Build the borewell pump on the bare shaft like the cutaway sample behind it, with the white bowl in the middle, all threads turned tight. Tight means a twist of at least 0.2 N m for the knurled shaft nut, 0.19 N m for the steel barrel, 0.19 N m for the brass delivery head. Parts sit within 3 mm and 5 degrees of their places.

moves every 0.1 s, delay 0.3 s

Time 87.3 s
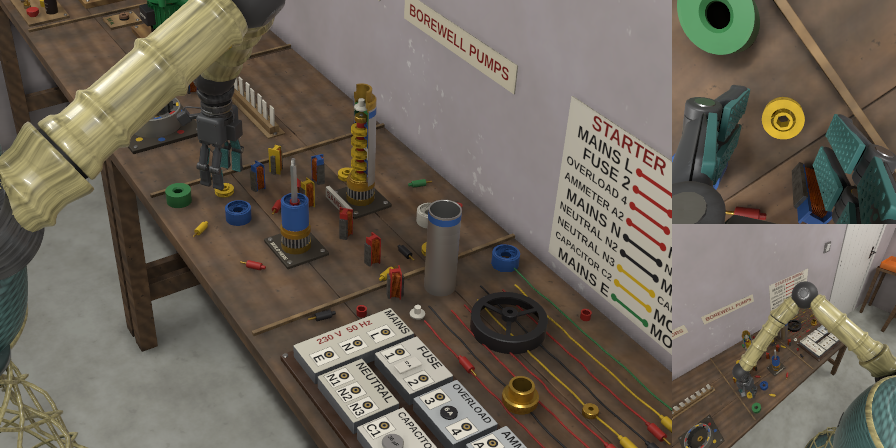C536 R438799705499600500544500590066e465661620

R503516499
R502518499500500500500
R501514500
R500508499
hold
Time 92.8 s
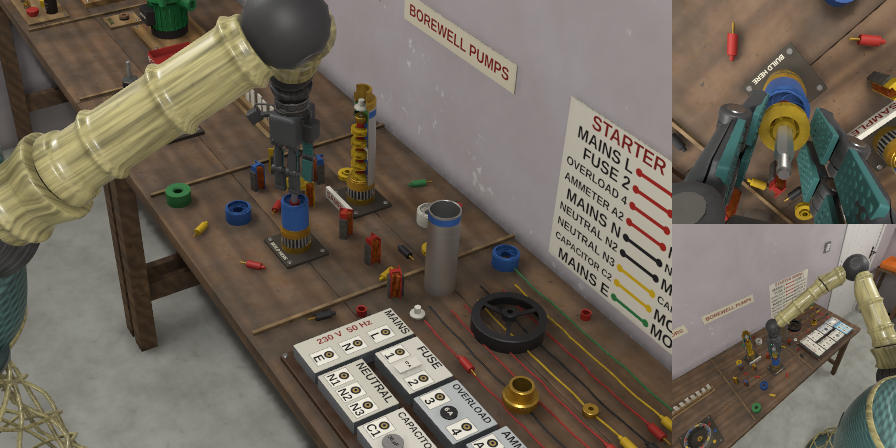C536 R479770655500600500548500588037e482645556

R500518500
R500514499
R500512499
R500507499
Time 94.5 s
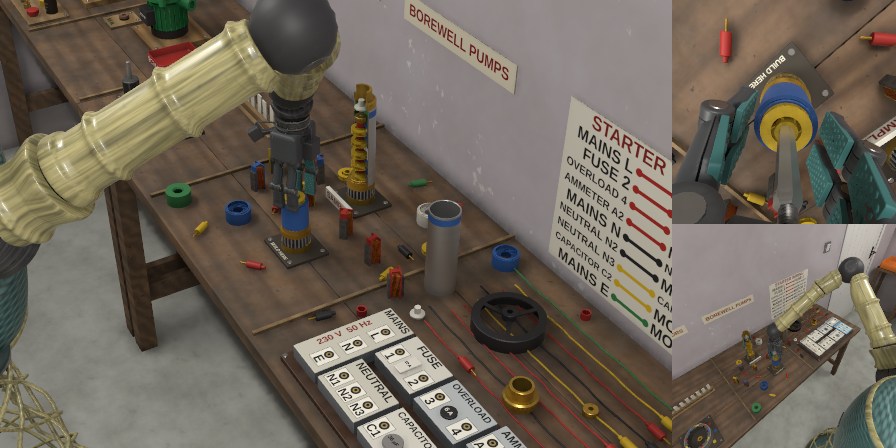C536 R479777655500600500548500588054e484648559

R500461501499501500500e491486486
R502467498499503500500e493489486
R505477493500505500500
R510491485500506500500
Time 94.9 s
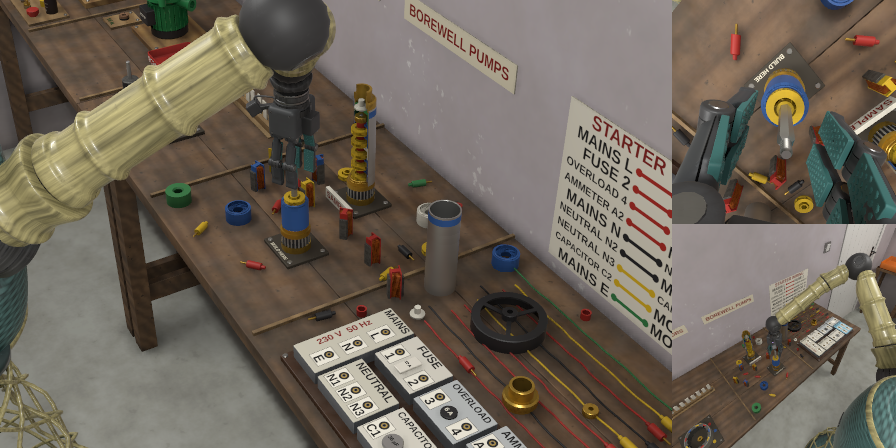C536 R479763655500600501548500588054e481643552

R514508478500508500500
R518519472500510500500
R521524467500511500500e506511476
R523526465499512500500e507512475
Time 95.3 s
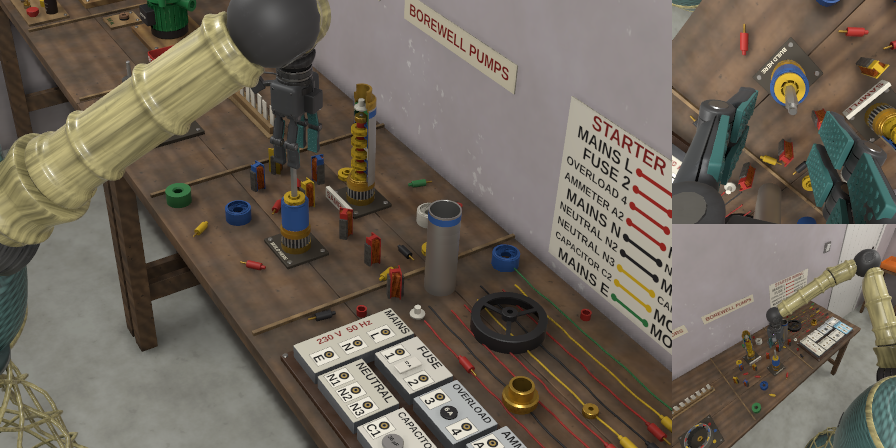C536 R481752651500600500554500584054e479639545

R523527464499513500500e506512476
R523526465500513500500e505511476
R522525465500513499500e504511476
R523526464499513499500e504512478
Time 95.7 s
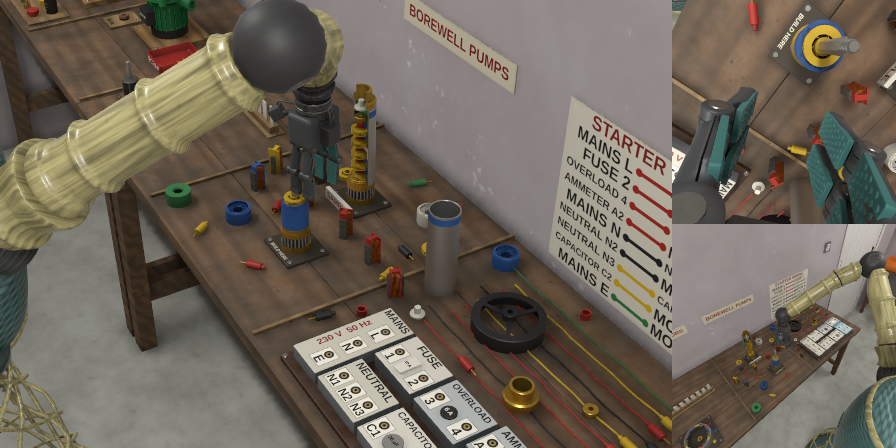C536 R488761639500600501565500576054e481643535

R523528465499512500500e504513479
R520530470500510500500e505514484
R515534476500508499500e507515492
R510535483500505499500e508515501
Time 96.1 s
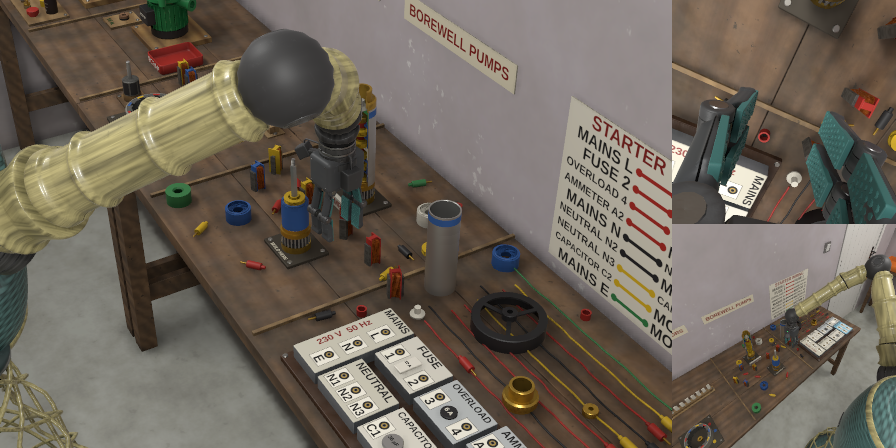C536 R500774622500600500580500560054e483649524

R505534491e509514508
R501529496e508512511
R500521499e506508510
R500512500e504505507
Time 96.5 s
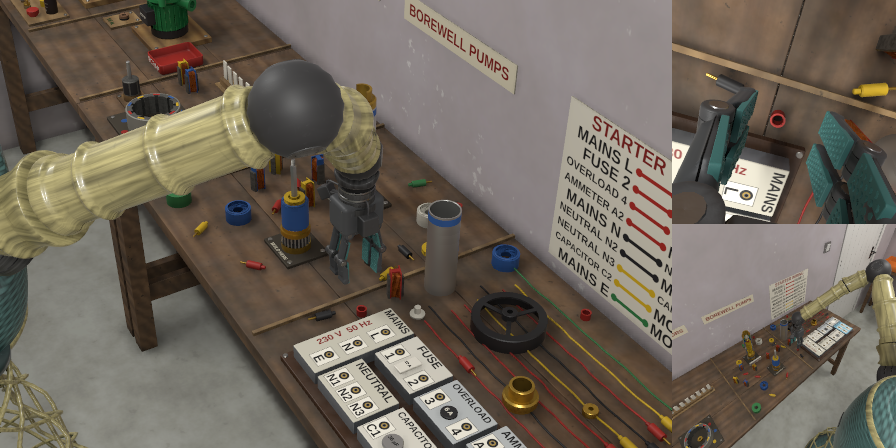C536 R507789611500600501587500549054e486656520

Re501501503
hold
hold
R499499501
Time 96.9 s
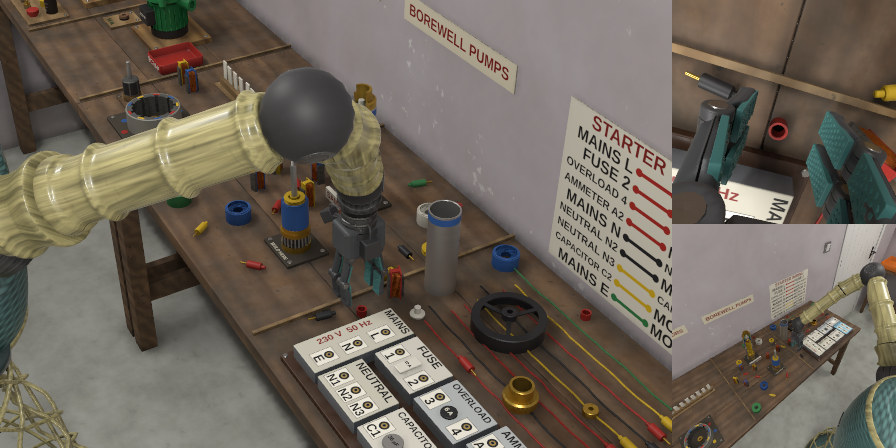C536 R508798609500600500587500549054e489660523

hold
R499501500500500500478
R499509500
R499517500
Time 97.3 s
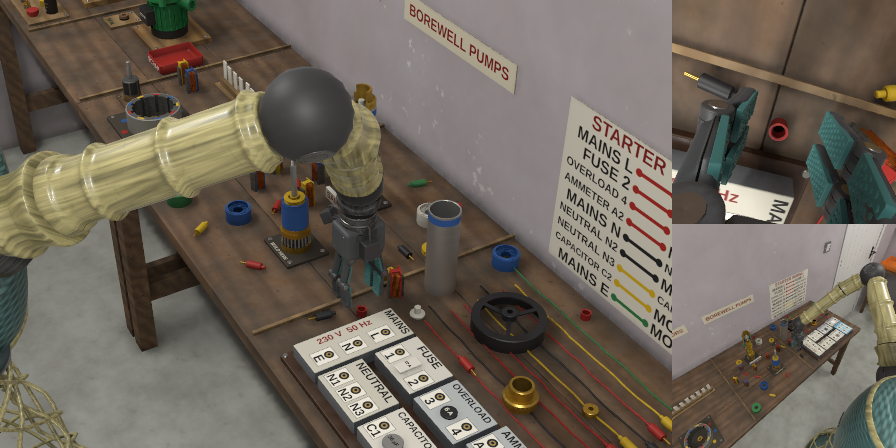C536 R508799609500600500587500549054e489659524

R499519500e506510508
R500515500e505509505
R500508500e503505503
Re501501501
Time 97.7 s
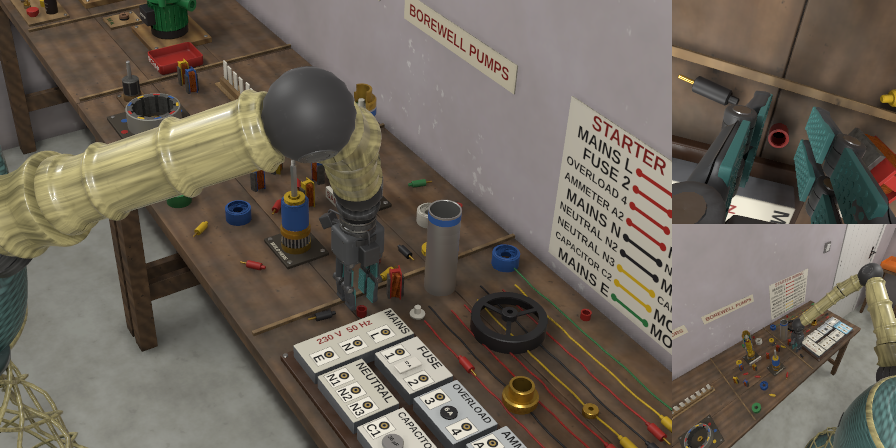C536 R507803609500600500587500549032e490661526

R499499500
hold
hold
hold
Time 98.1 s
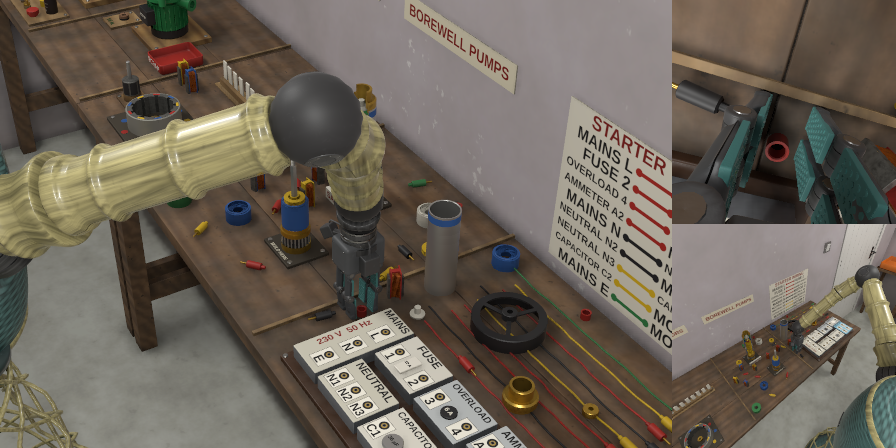C536 R508807609500600500587500549032e492663527

R499499500500500500468
hold
hold
hold
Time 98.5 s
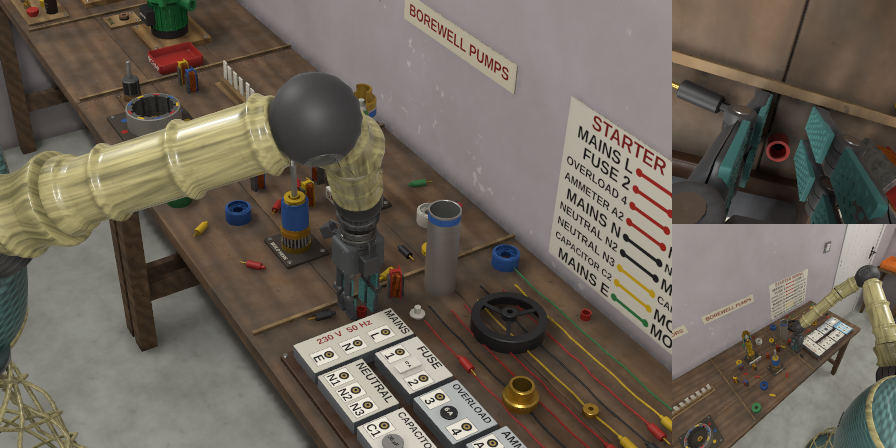C536 R508807609500600500587500549031e491663527

R500493501
R500481501
R499469501e491487486
R499460501e489485482
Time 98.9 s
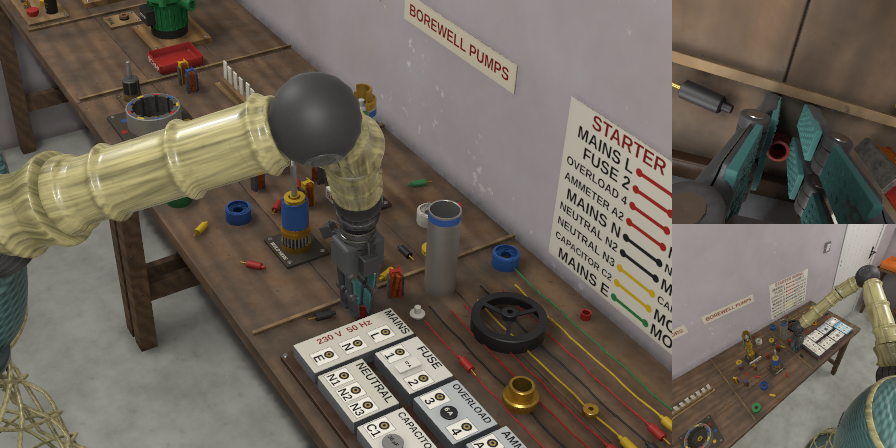C536 R507806609500600500587500549018e491663527

R497456505499500500500e488483485
R493456511
R486460520
R480464530e492480516
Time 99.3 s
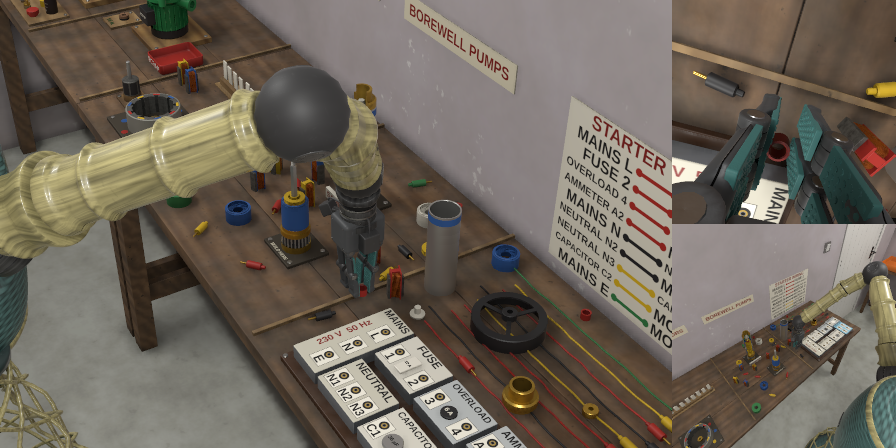C536 R507792610500600501587499549018e488658521

R477467536e493482523
R476470538e493481526
R476470538e492482527
R475470538e491483527
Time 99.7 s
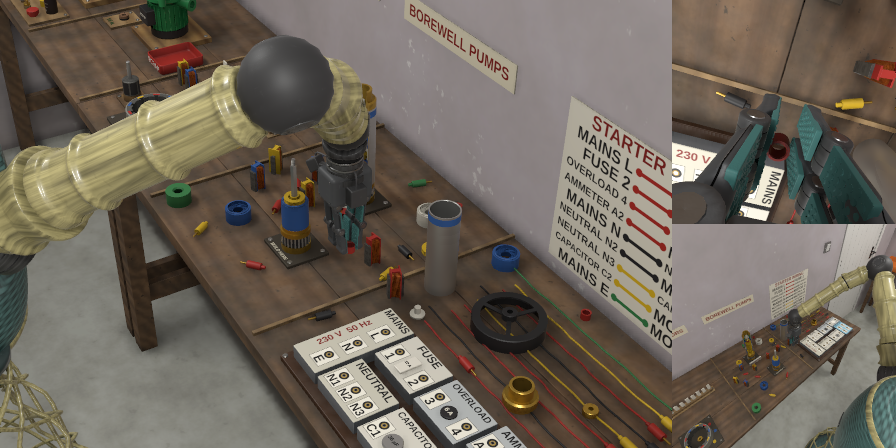C536 R501775620500600500587500549018e483649523

R475470538e490484527
R476470538e490484527
R477472537e490486526
R478474534e490487525
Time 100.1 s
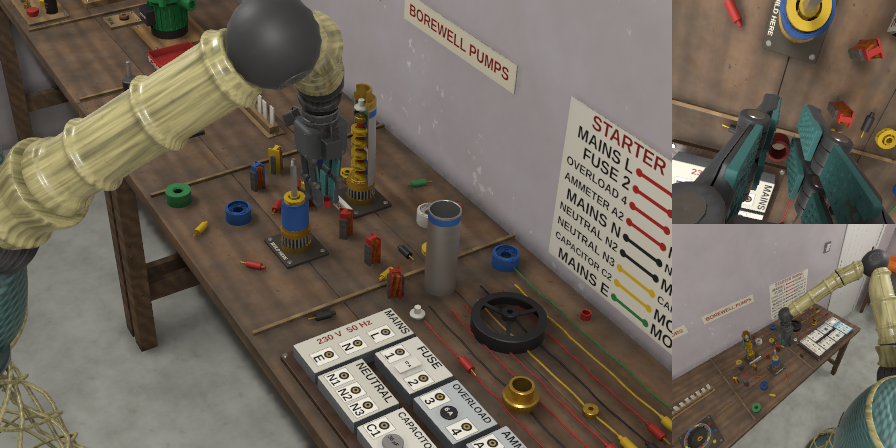C536 R490762636500600500587500549018e479640535

R480480530e491490523
R483490526e494494522
R489502518
R495511508
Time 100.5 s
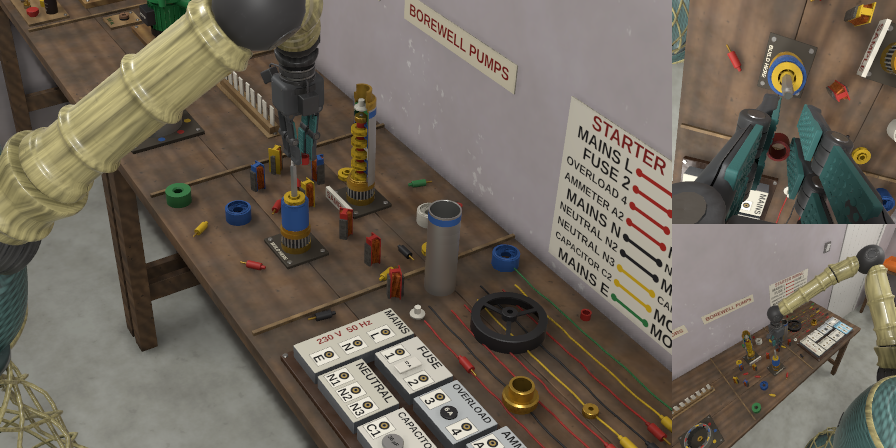C536 R481749652500600500587500549018e474634547

R498512502
hold
hold
hold
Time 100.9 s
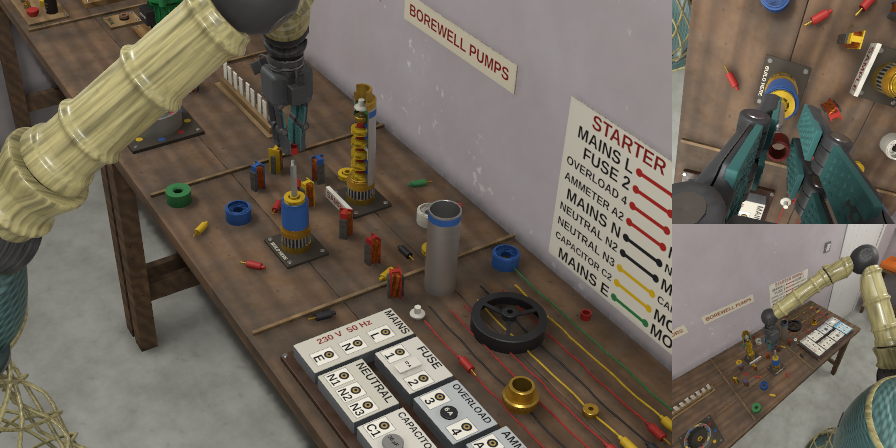C536 R477751659500600500587500549018e473632555

R499505500
R499510500
R500512500
R500512500
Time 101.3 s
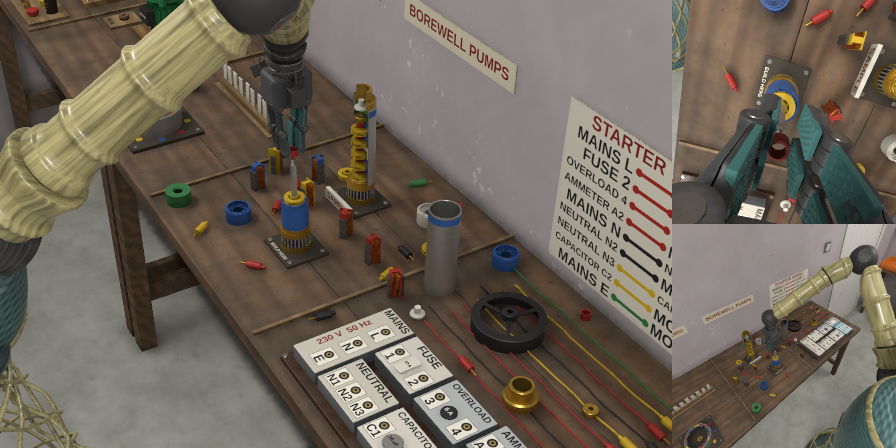C536 R476752659500600500587500549018e473633556

R500516500
R500520500e506509507
R500526500
R499529500
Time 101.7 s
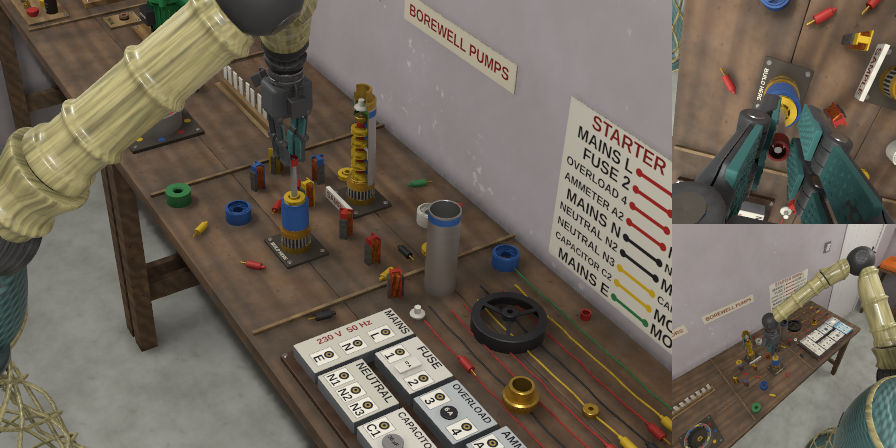C536 R476757659500600500587500549018e474634558

R499525500
R499519500
R500514500
R500510500
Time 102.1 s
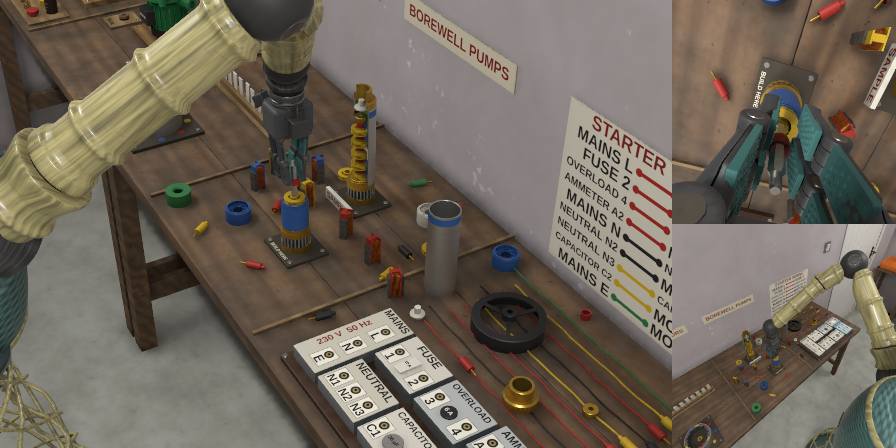C536 R476769659500600500587500549018e477638563

R500505500
hold
hold
R499502500500500500540
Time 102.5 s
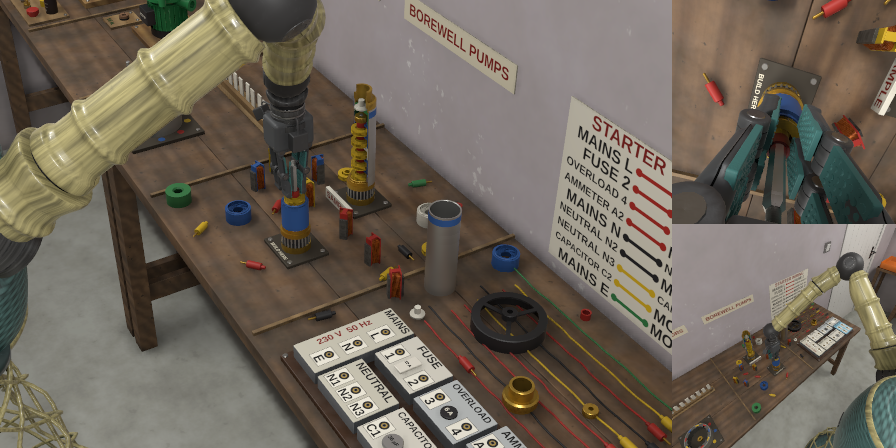C536 R476775659500600500587500549018e478640567

R499502500500500500540
R499502500500500500540
R500499500500500500532
hold
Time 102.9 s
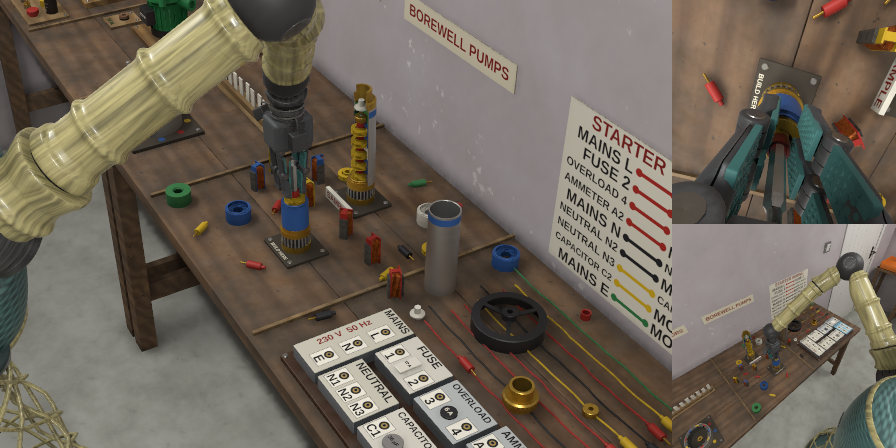C536 R476775658500600500587500549024e477640567

hold
hold
hold
R500494500e502501494
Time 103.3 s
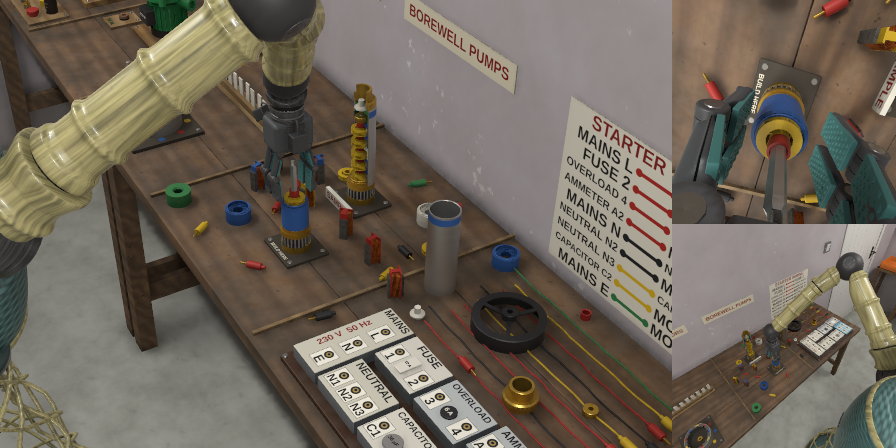C536 R476775658500600500587500549061e477640567

R500483500
R500471500
R499463500
R499460501
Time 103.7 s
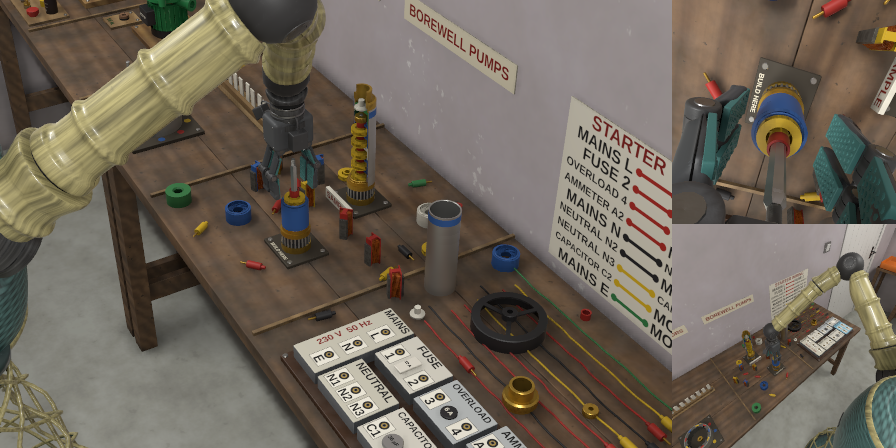C536 R477773658500600500587500549066e478641566

R501462501500498500500e495490482
R507469503500497501500
R517478505500496501500
R528487509500495500500
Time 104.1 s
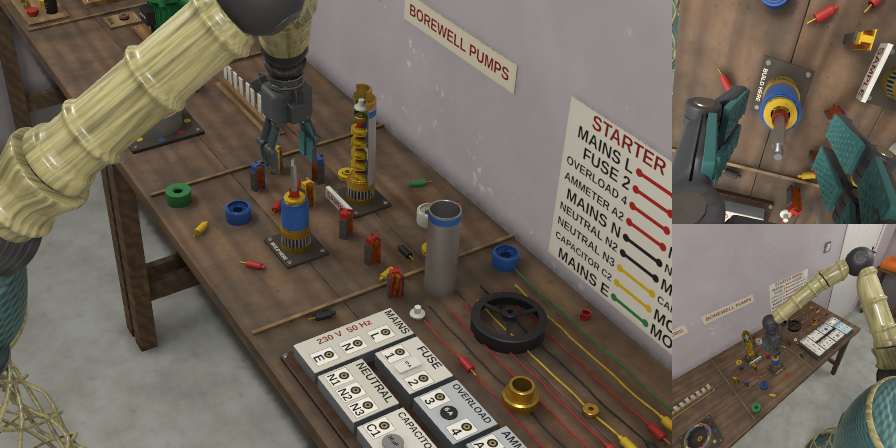C536 R476757659501600500587500549066e474635559

R538493512500493500500
R544499512500492500500e514519506
R546507513500491500500e516523509
R546515513500491499500e516525513
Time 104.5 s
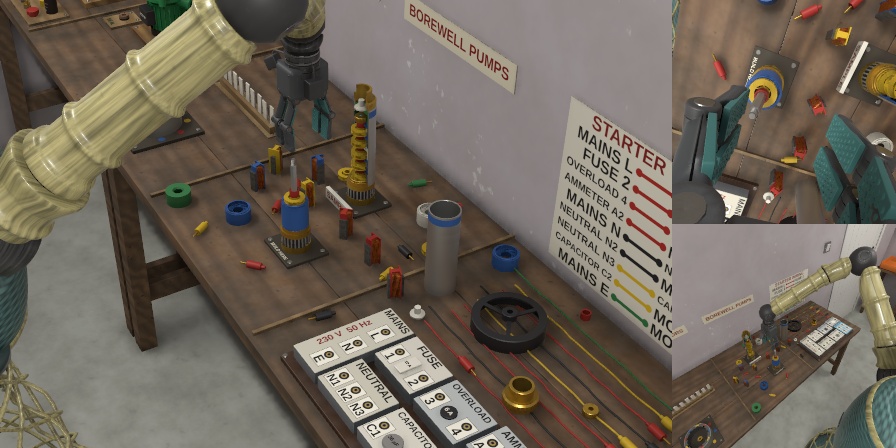C536 R486748661500600500583500556066e475635555

R542522513500491499500e515527515
R540527513500491499500e515528516
R539530512500490499500
R539531511501490499500
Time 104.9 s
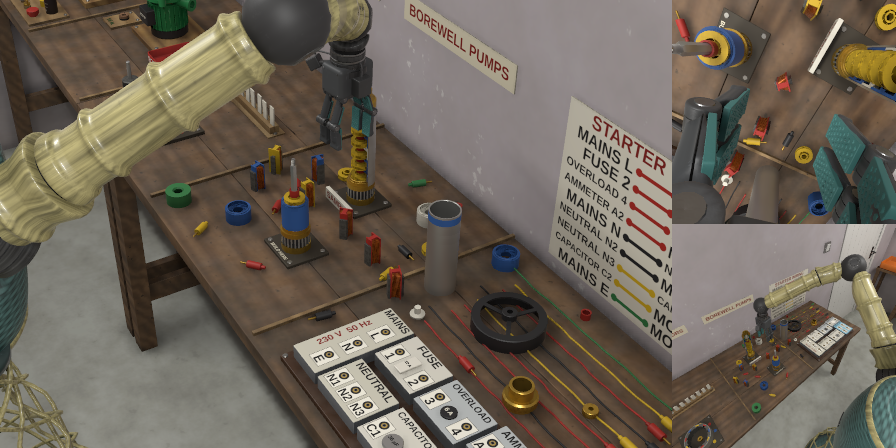C536 R506752666499600500575501566066e482645559

R538531511501491499500
R538531511501491499500
R538531512500491499500
R536533511500492499500e509535519
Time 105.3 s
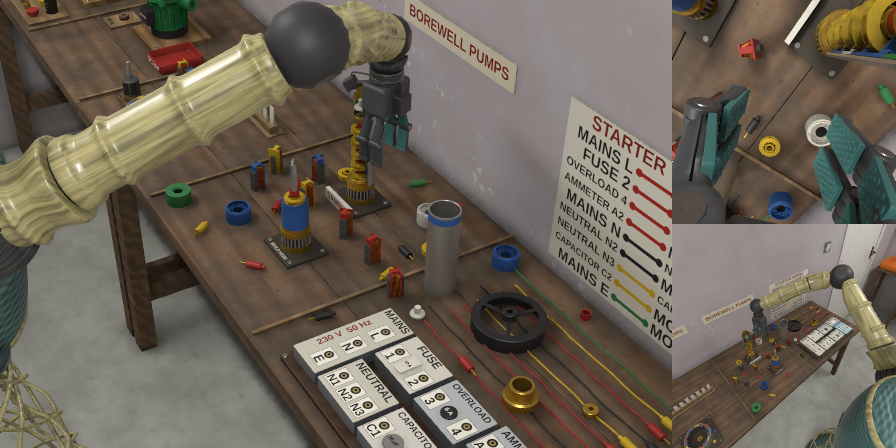C536 R523765671499600500564501576066e488658566

R532536510501493499500e509537518
R524536508501495499500e506532516
R514534506e505527513
R506529503e503519509
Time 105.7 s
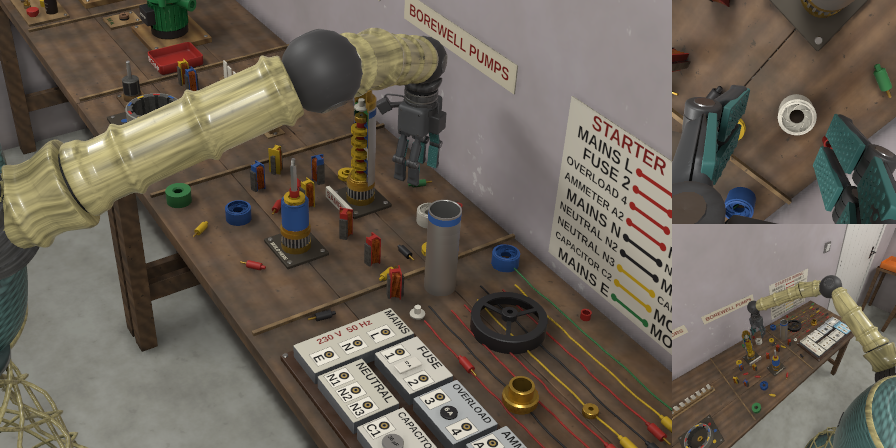C536 R540779676499600499554501584066e493672575

R502522501
R500512501
hold
R499500500
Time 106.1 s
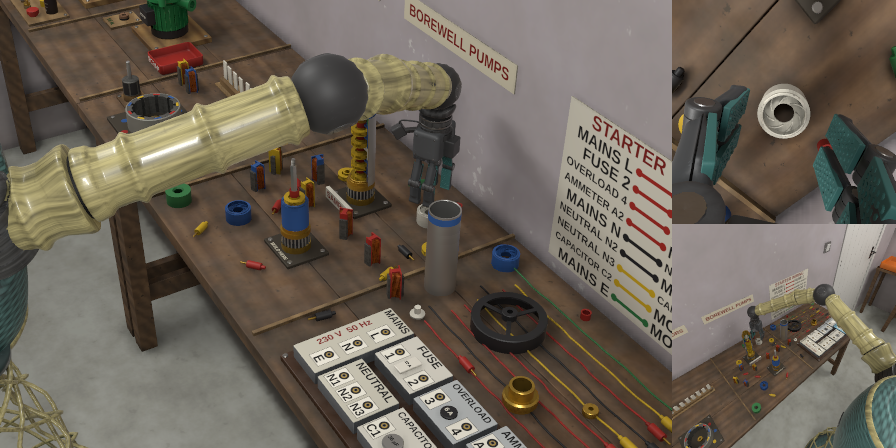C536 R546793677499600500551501586066e495685581

hold
hold
R500507500
R500514499
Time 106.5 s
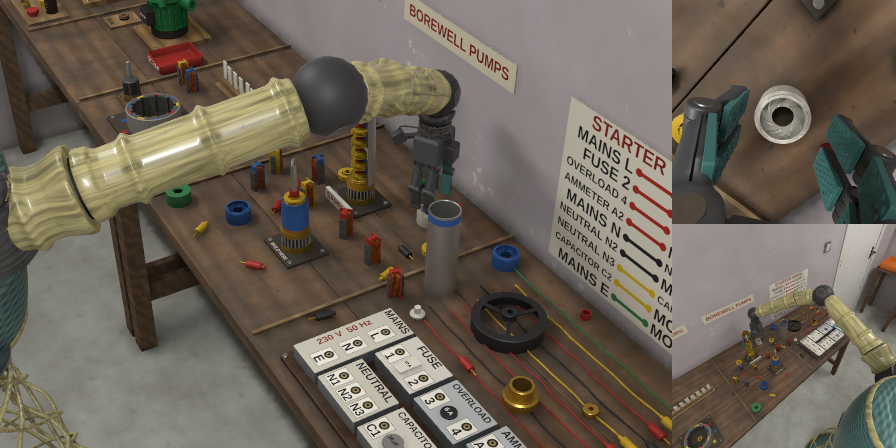C536 R546795678500600500551500586066e495686582

R499517499
R500515500
R500512500
R499509500
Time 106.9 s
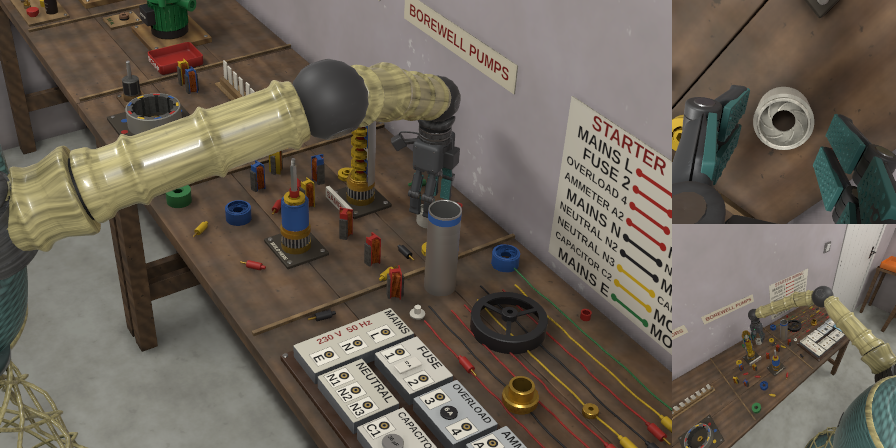C536 R546799677500600500552500586066e495688582

hold
R499501500
hold
hold
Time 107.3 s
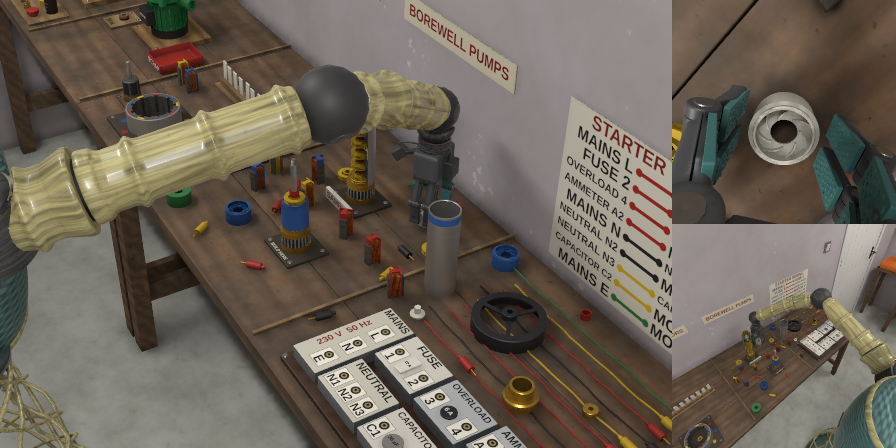C536 R546804677500600500552500586066e496691584

R500500500500500500460
R500500500500500500460
R499499500500500500460
R499499500500500500490
R500493500500500500490
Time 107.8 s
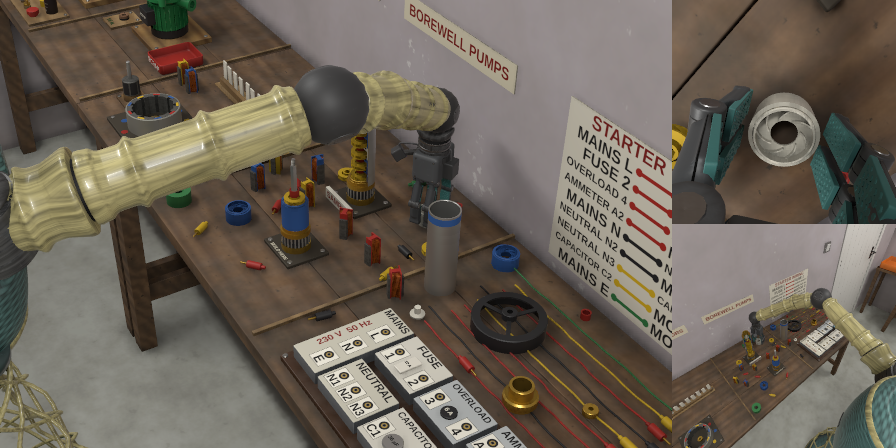C536 R546804677500600500552500586061e496691584

R500481500500500500490
R499468500e499484492
R498459500e499481490
R494457498
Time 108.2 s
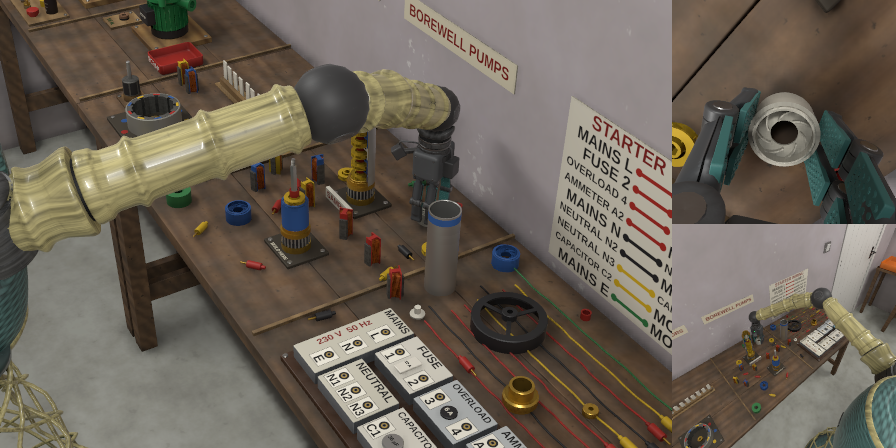C536 R546802677500600500552500586050e496690584

R486457496
R475461492
R465465489
R458470486e494469475
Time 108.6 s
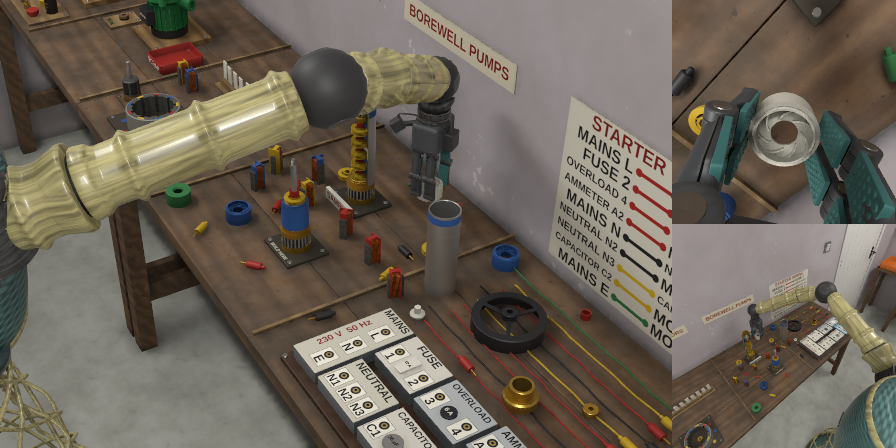C536 R544785676500600500551500586050e495681579

R455473485e493471474
R455474485e492473477
R454474485e490473478
R454473485e490474478
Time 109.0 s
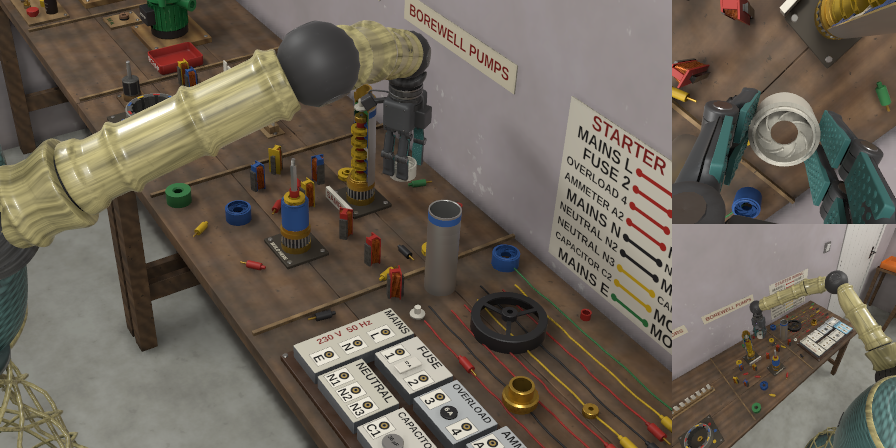C536 R529771671501600501552499586050e492666569

R455474485e489476480
R455474485e488476481
R455475485e488478481
R456475486e488479482
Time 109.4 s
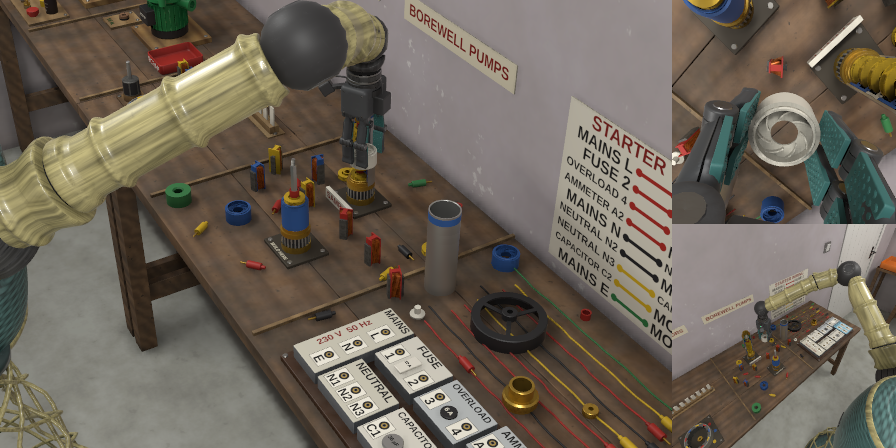C536 R511761666501600501552499586050e487654559

R459477487e488481484
R465484489e490486488
R470494490e494491493
R480504493e498497498
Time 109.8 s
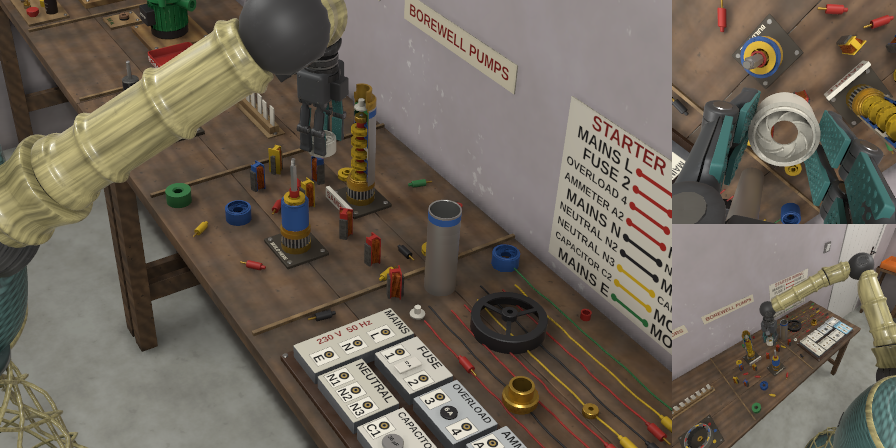C536 R490749659501600501552499586050e482644550

R490512498
R497512500
R500506500
hold
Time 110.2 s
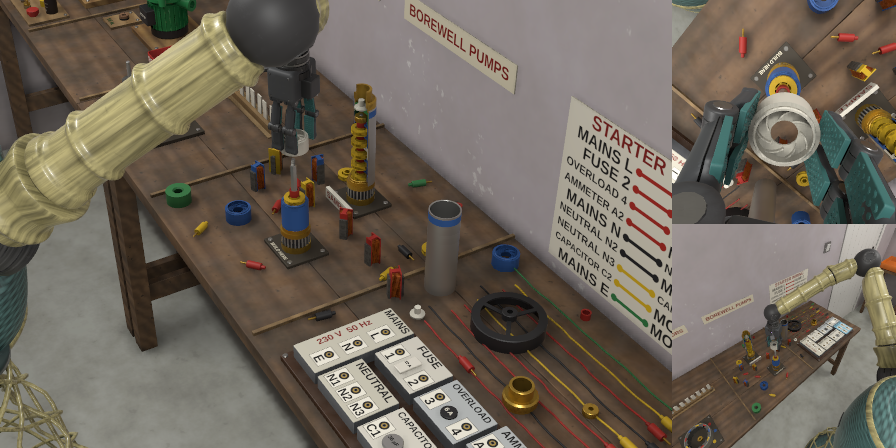C536 R479747655500600500551500586050e479639546

hold
hold
R499505501
R499510500
